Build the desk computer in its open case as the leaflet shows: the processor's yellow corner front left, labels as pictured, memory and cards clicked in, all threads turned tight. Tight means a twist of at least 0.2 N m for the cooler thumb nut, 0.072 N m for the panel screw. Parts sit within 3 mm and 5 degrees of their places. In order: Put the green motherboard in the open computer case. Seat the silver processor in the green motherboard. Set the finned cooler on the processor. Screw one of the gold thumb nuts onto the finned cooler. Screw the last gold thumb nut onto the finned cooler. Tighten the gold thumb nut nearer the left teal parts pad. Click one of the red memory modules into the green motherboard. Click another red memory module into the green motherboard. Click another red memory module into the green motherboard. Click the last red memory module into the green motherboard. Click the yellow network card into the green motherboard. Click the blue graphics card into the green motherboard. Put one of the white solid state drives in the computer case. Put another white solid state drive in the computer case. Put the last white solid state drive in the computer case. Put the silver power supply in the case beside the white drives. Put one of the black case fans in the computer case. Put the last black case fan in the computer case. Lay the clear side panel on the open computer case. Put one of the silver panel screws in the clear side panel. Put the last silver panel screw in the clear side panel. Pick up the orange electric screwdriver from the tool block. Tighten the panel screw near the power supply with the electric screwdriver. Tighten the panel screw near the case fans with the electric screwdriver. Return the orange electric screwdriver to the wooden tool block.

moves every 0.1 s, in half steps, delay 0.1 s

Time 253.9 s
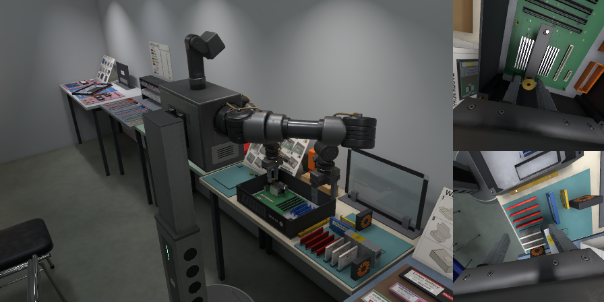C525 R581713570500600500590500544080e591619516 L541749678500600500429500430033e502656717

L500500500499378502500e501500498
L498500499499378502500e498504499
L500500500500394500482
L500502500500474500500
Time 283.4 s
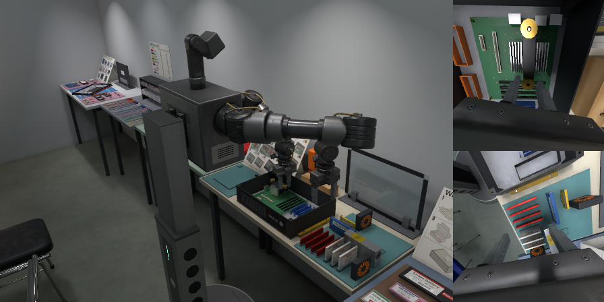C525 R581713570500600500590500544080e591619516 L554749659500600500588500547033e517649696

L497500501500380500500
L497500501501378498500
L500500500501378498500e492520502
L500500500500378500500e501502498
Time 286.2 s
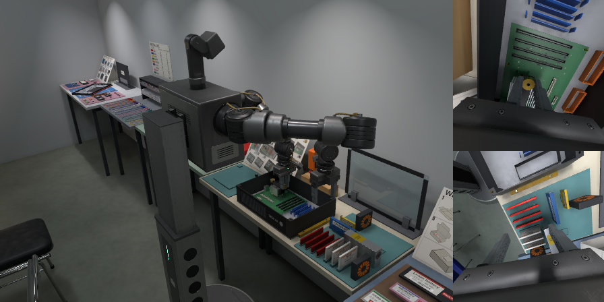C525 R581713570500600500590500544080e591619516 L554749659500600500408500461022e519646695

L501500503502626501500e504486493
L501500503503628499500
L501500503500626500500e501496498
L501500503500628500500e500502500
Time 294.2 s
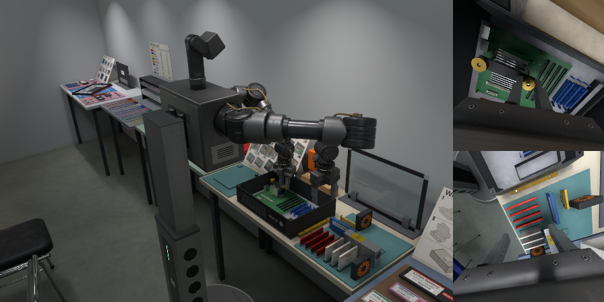C525 R581713570500600500590500544080e591620516 L554750659500600500572500430023e522638691

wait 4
L500496500
hold
hold
L500496500500454500510
L500496500500408500500
L500496500500386500500
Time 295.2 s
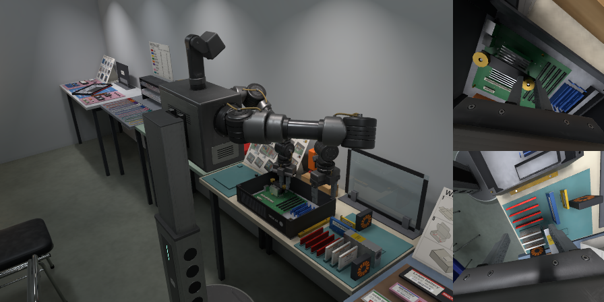C525 R581713570500600500590500544080e591619516 L554749659500600500589500455033e521640693

L499500502500382500500
L500500500500382500500
L500502500500384500500
L500500500500384500500
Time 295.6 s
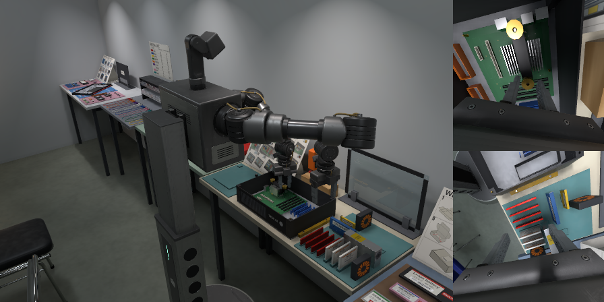C525 R581713570500600500590500544080e591620516 L554749659500600500597500526033e519646695

L499500502500382500500
L498500499500382500500
L498502499500382500500
L500500500500382500500
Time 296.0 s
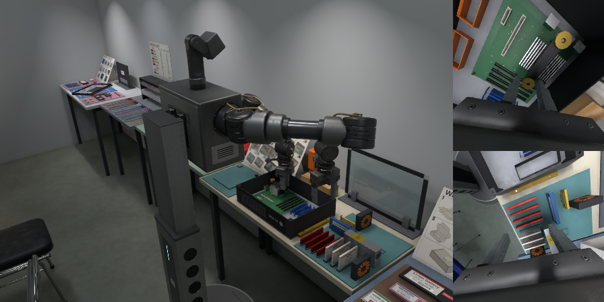C525 R581713570500600500590500544080e591620516 L554750659500600500536500593033e515654697

L499500502500384500500e492518502
L498500499502382501500e499502497
L500500500502382501500e501502496
L501500498500382500500e501500498
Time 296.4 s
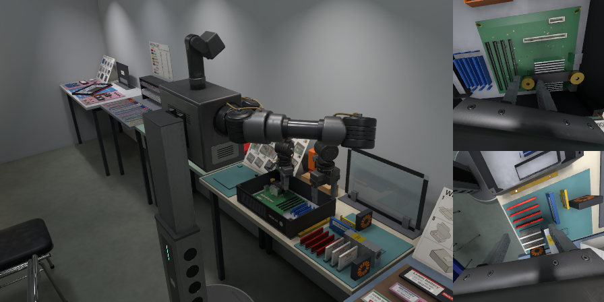C525 R581713570500600500590500544080e591619516 L554750659500600500466500594033e514656697

L500500500500382500500e497504501
L499500502500382500500e500500500
L499500502500384500500e503496499
L500498500500384500500e500498500
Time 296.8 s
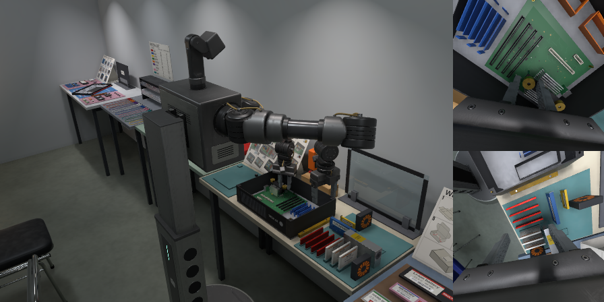C525 R581713570500600500590500544080e591619516 L554750659500600500407500537033e514657697

L501498498500384500500e501500498
L500500500500384500500e503496499
L498500499500382500500e500500500
L500500500500384500500e501500498
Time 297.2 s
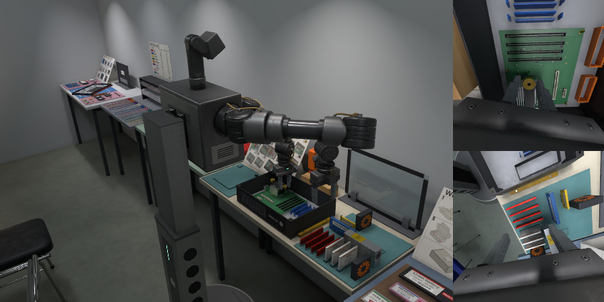C525 R581713570500600500590500544080e591620516 L554750659500600500410500457033e514656697

L500500500500382500500e498504499
L499500502500382500500e500502500
L499500502500382500500e499500502
L500500500500382500500
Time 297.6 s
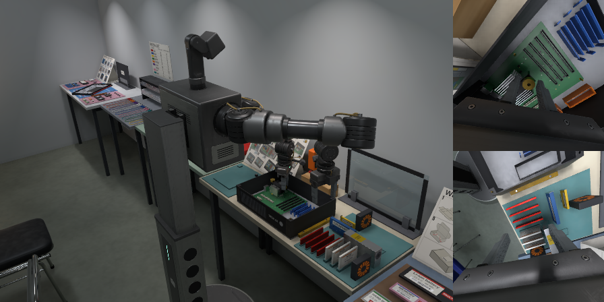C525 R581713570500600500590500544080e591619516 L554750659500600500470500404033e514657697

L500500500500398500482
L498500499500478500500e500500500
L498500499500566500500
L500500500500616500500
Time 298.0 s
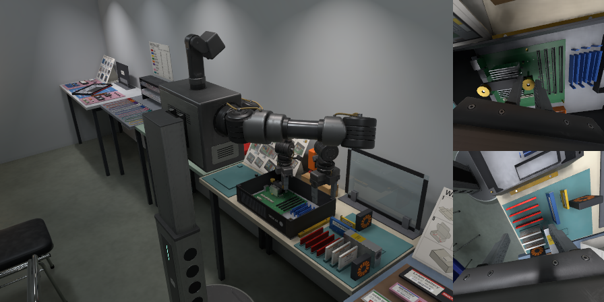C525 R581713570500600500590500544080e591619516 L554750659500600500510500401023e513659697

L499500502500626500500
L499500502500626500500
L499500502500626500490e517462492
L499500502500626500500
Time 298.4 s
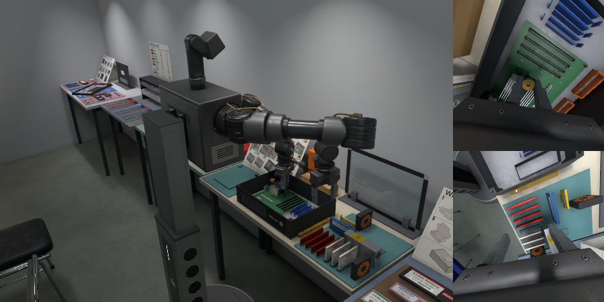C525 R581713570500600500590500544080e591619516 L554750659500600500423500436023e517651697

L501500503502628501500
L501500503502626501500
L501500503500626500500
L502500504501628498500e504486498
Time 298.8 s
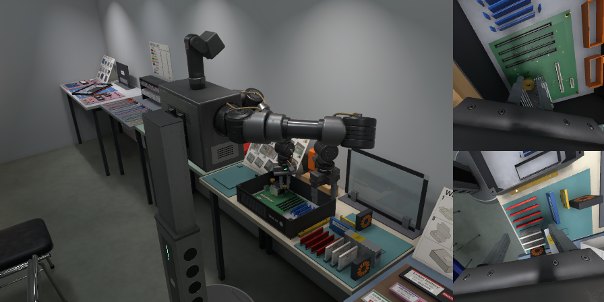C525 R581713570500600500590500544080e591619516 L554750659500600500400500510022e519646695

L502500504501626498500e504496498
L502500504501624498500e499498502
L503500502501626498500e500500500
L503500502500626500500e500502500
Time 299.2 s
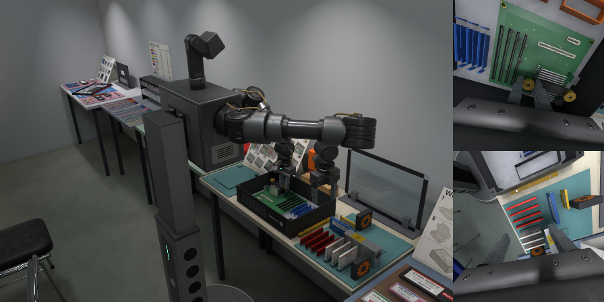C525 R581713570500600500590500544080e591619516 L554750659500600500454500589022e520643694

L503500502500628500500e498504503
L503500502500626500500e500500500
L504498501498624499500e499498502
L504498501498626499500e498500503
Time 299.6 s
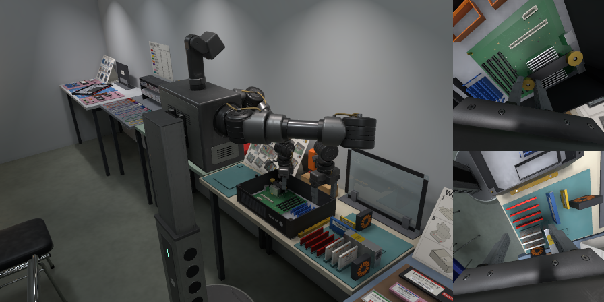C525 R581713570500600500590500544080e591620516 L554750659500600500531500595022e520644694

L504498501498626499500e498500503
L503498499498626499500e503500499
L503498499500626500500e500500500
L503498499500626500500e500494500
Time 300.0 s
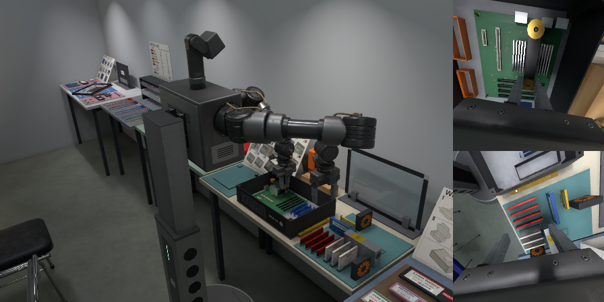C525 R581713570500600500590500544080e591619516 L554750659500600500597500526022e520644694

L501498498500628500500
L501498498500626500500
L501498498500618500500
L501498498500576500500
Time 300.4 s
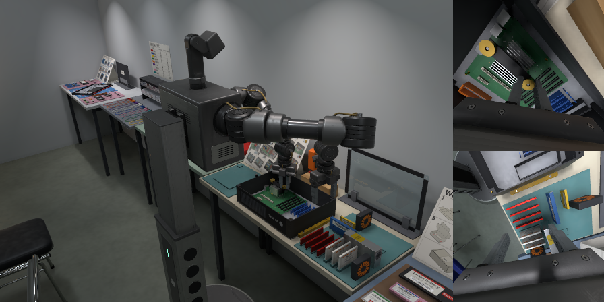C525 R581713570500600500590500544080e591619516 L554750659500600500582500443022e522639691

L500498500500532500500
hold
hold
L500498500500450500511
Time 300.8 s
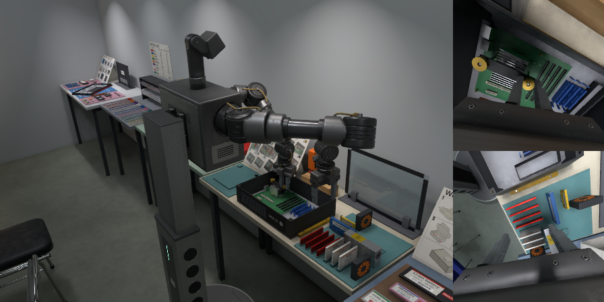C525 R581713570500600500590500544080e591619516 L554750659500600500573500432022e522637691

L500498500500402500500
L500498500500376500500
L499500502500374500500
L499502502500376500500
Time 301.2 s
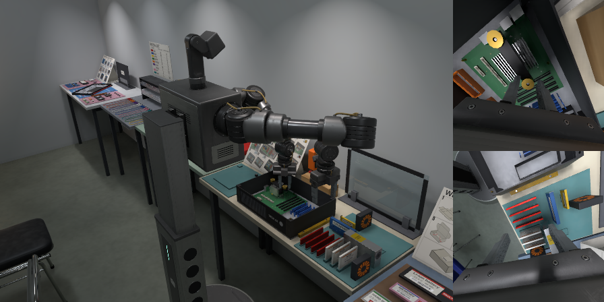C525 R581713570500600500590500544080e591619516 L555750659500600500600500502033e520644694

L499502502500374500500
L498500499500374500500
L498500499500374500500
L500500500500374500500
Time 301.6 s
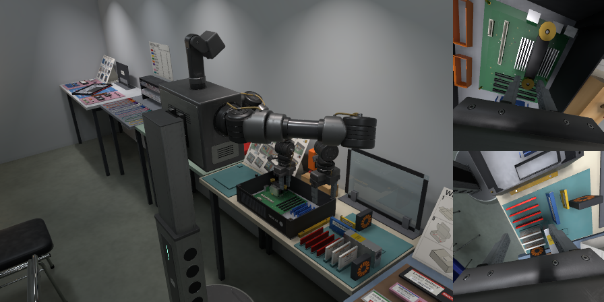C525 R581713570500600500590500544080e591619516 L554750659500600500570500571033e517649696

L500500500500374500500
L500500500500374500500
L499500502500372500500e494516501
L500500500500374500500e504500498
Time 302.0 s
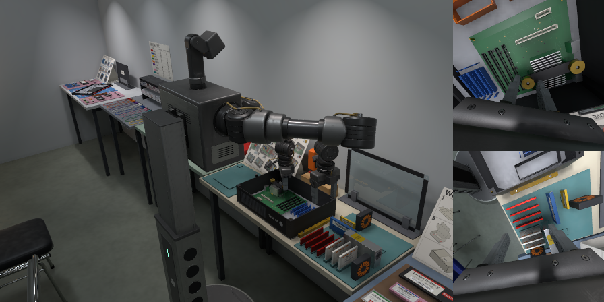C525 R581713570500600500590500544080e591619516 L554750659500600500488500599033e514656697

L498500499500374500500e503498499
L498500499500376500500e501502498
L500500500500374500500e501500498
L500500500500374500500e502500497
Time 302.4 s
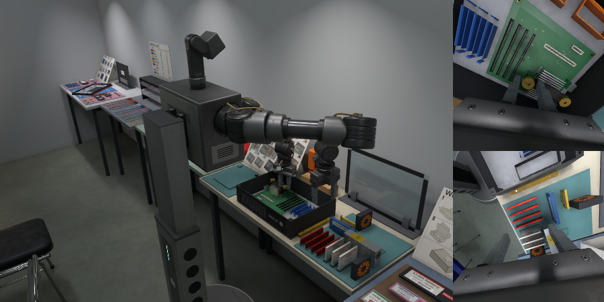C525 R581713570500600500590500544080e591619516 L554750659500600500410500544033e514657697

L500500500500374500500e501502498
L500500500500374500500e501500498
L500500500500374500500e500500500
L500498500500374500500e501500498
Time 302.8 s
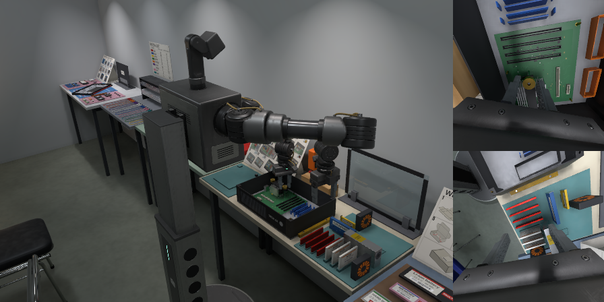C525 R581713570500600500590500544080e591619516 L554750659500600500405500468033e514657697

L498500499500374500500e501500498
L498500499500376500500e501498498
L500500500500374500500e500500500
L500498500500374500500e500500500
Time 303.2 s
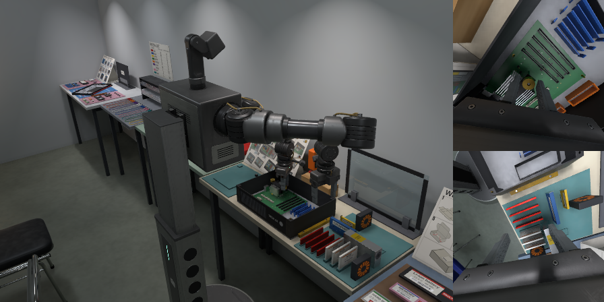C525 R581713570500600500590500544080e591619516 L554750659500600500475500403033e514657697

L499500502500388500479
L499500502500474500500
L499502502499562502500
L499500502500614500500e516466498
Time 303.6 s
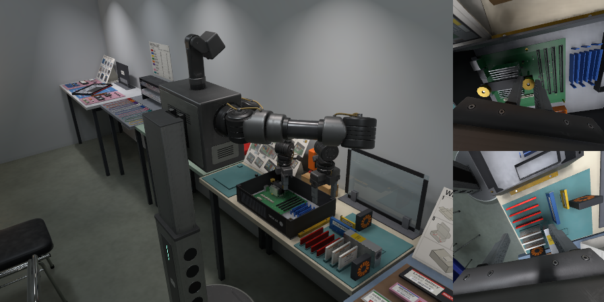C525 R581713570500600500590500544080e591619516 L554750659500600500500500400023e514657697

L500500500500626500500
L499500502500628500500
L501500503500626500500
L501500503500624500500e517464489
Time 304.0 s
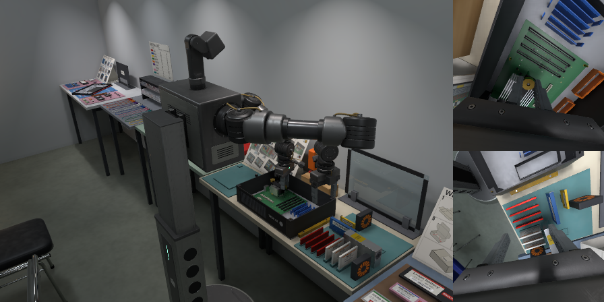C525 R581713570500600500590500544080e591620516 L554750659500600500422500437022e517650696

L501500503500624500500
L501500503500622500500
L501500503501624498500e506486494
L501500503501624498500e501496498
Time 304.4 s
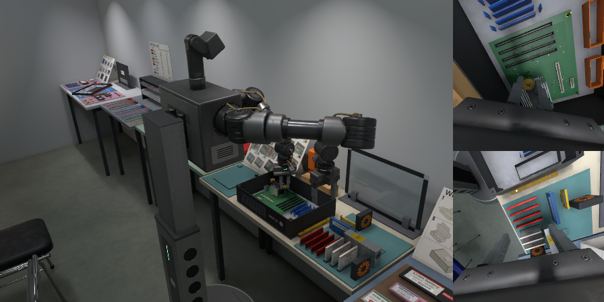C525 R581713570500600500590500544080e591619516 L554750659500600500402500519022e520644694

L501500503501626498500e500500500
L501500503501624498500e500502500
L502500501501624498500e500502500
L502500501500624500500e501496498
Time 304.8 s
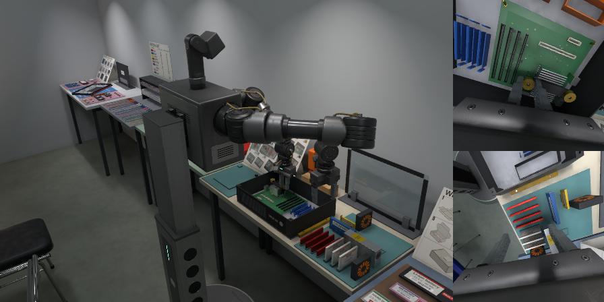C525 R581713570500600500590500544080e591619516 L554750659500600500452500588022e520644694

L502500501500624500500e500496500
L502500501500624500500e499500502
L502500501500626500500e499502502
L502500501500626500500e499498502
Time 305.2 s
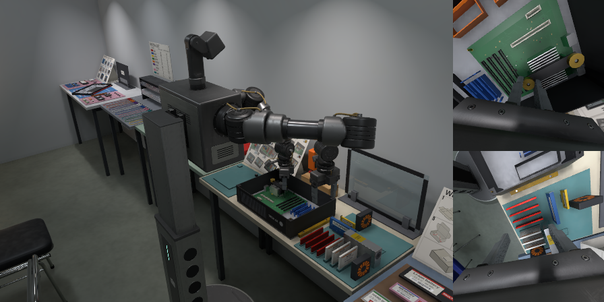C525 R581713570500600500590500544080e591620516 L554750659500600500526500596022e520644694

L502500501500624500500e500498500
L502500501500624500500e500496500
L502498501500624500500e500498500
L502498501500624500500e499500502
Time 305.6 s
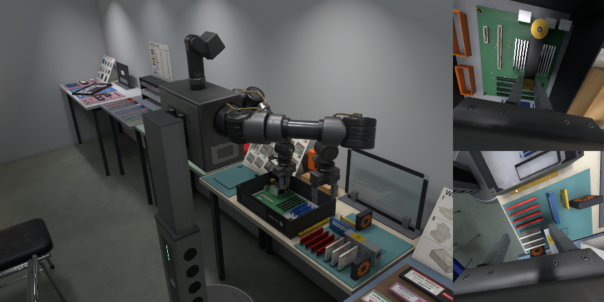C525 R581713570500600500590500544080e591619516 L554750659500600500595500532022e520644694

L502498501500618500500
L502498501500578500500
hold
hold
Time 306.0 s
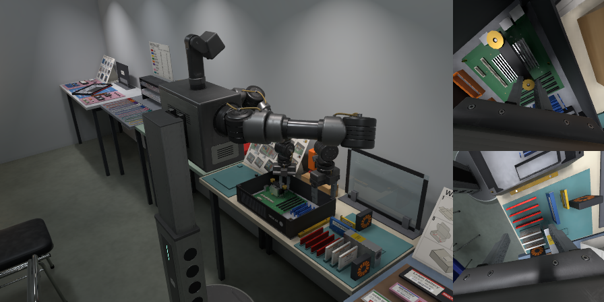C525 R581713570500600500590500544080e591620516 L554750659500600500597500478023e520642693

hold
L501498498498502499510
hold
L501498498500502500500
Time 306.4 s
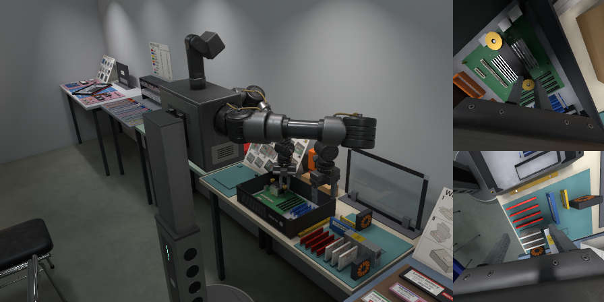C525 R581713570500600500590500544080e591620516 L554750659500600500597500477027e520642693

hold
L499500502500492500500
L499496502500476500500
L497490501500450500500
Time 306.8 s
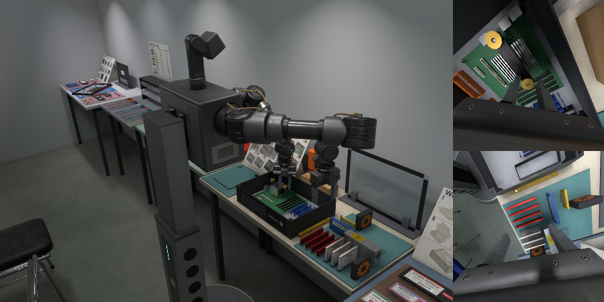C525 R581713570500600500590500544080e591620516 L555750659500600500598500480033e520642693

L498482499500422500500
L496482502500404500500
L494484508500396500500
L489490517500394500500
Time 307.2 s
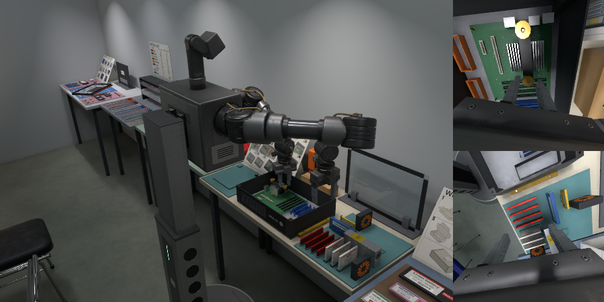C525 R581713570500600500590500544080e591620516 L554746660500600500590500545033e518645698

L483496525500394500500
L480500530500394500500
L479500532500394500500
L479500532500394500500e473518537
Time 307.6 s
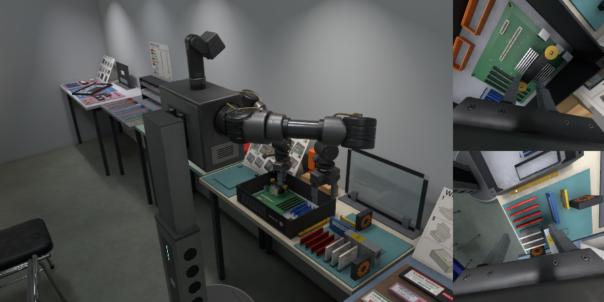C525 R581713570500600500590500544080e591620516 L551745665500600500544500590033e514649703

L478500533500392500500e478510533
L478500533500392500500e481500533
L478500533500392500500e478502533
L479500532500394500500e483494529
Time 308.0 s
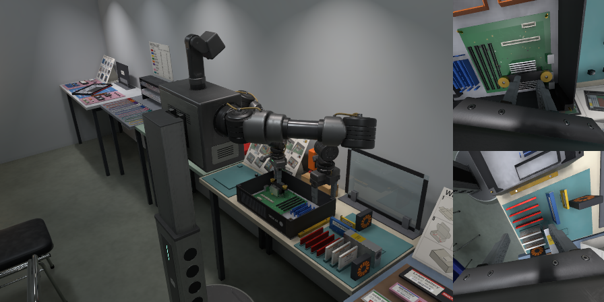C525 R581713570500600500590500544080e591619516 L546745672500600500461500592033e508651712

L477500530500392500500e480498530
L481502528500392500500e481502526
L486508522500392500500e483506518
L491512513500394500500e487516508
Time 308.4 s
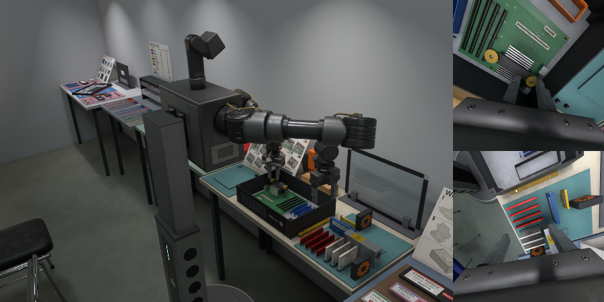C525 R581713570500600500590500544080e591619516 L542746678500600500409500541033e504652717

L496518507500394500500e487528501
L497518501499410502500e493524496
L500514500500432500500e502506494
L501508498500460500500e502500497
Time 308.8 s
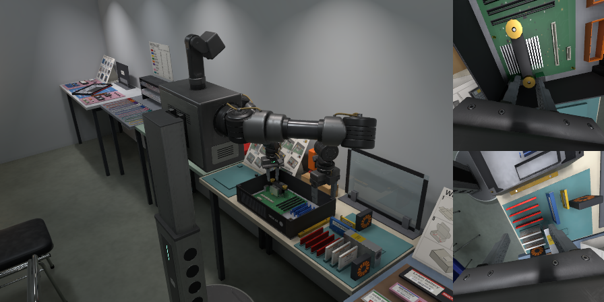C525 R581713570500600500590500544080e591620516 L541749678500600500402500483033e502655717

L500502500e501500498
L498502499500496500500
hold
hold
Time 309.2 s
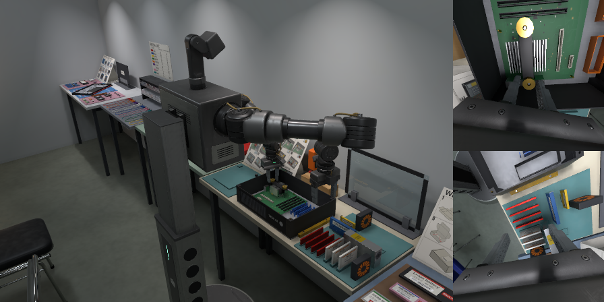C525 R581713570500600500590500544080e591619516 L541750678500600500404500471033e503655717

hold
hold
L500498500500548500480
L500498500500594500500
L500500500500618500500e517466497
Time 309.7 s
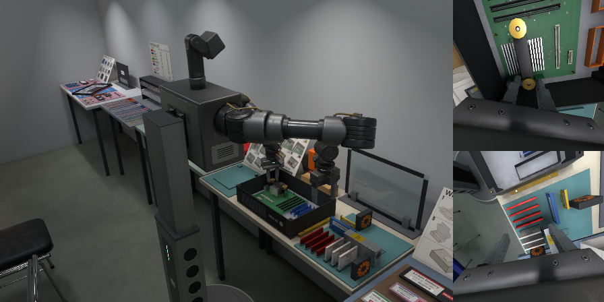C525 R581713570500600500590500544080e591619516 L542750678500600500400500491032e503655717

L500500500500618500500
L502500501500620500500
L502500501500620500500
L502500501500620500500
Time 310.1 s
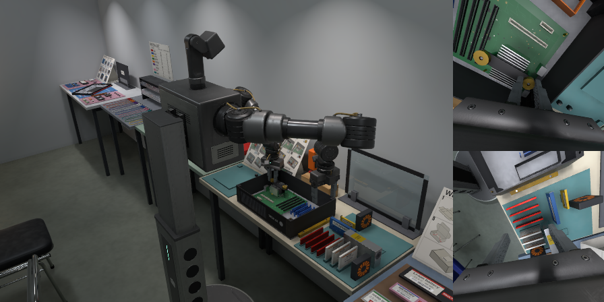C525 R581713570500600500590500544080e591619516 L541750678500600500434500575022e507647716

L502500501500620500500
L502500501500620500500e522462486
L501500503501622498500e513476492
L501498503501622498500e503492499
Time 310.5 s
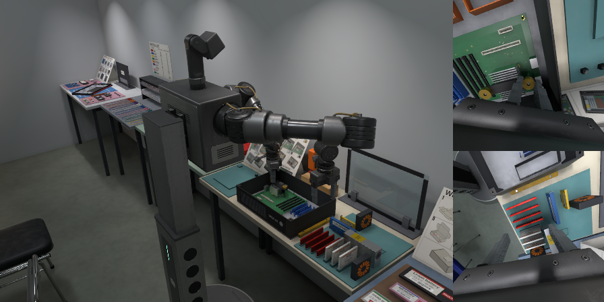C525 R581713570500600500590500544080e591620516 L541750678500600500512500599023e510641714

L501498503500622500500e500498500
L501498503500620500500e500500500
L499500502500620500500e500498500
L499500504501622498500e499500502
